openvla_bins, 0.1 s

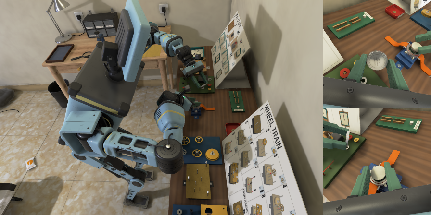R 176 -30 1157, 74 1 67, 55 56 -62, 29. L 226 -130 1237, 49 86 -11, -85 45 -27, 42. Base. Camera 1747, -13 -69 -71

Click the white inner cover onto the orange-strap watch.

128 129 130 128 128 128 50 128 128 128 128 128 128 74 128 128 128
